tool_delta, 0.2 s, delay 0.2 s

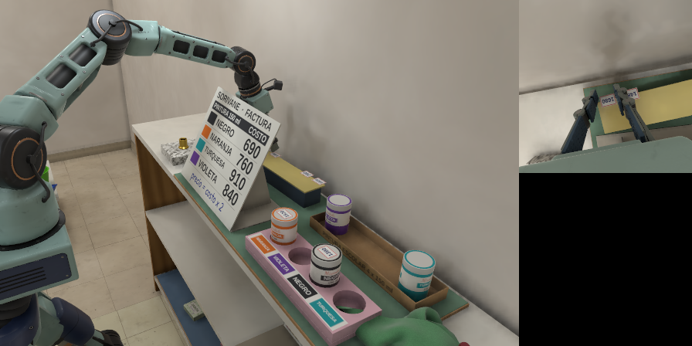R 35 515 1209, 30 93 20, 55 0 -83, 37. Base. Camera 597, 1 46 89, 100 -1 0

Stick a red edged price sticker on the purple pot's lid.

R500500500500500500494
